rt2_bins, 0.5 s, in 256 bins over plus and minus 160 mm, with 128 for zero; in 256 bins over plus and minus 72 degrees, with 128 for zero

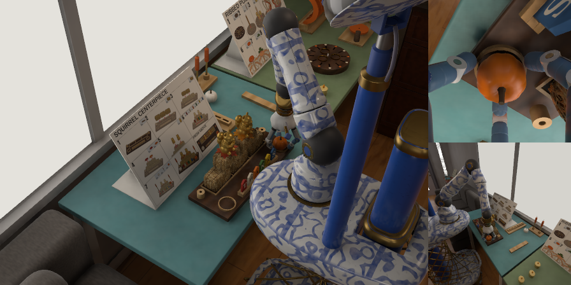R 291 -252 43, 1 0 -100, 99 12 1, 54, tips 0 -35 147, 31 18 147, -30 18 147. Base. Camera -237 973 1320, 40 -60 -70, -84 -55 -1

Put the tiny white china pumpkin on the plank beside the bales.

0 128 128 144 128 128 128 152 128 128 128 128 128 128 128 128 128 128 128 128
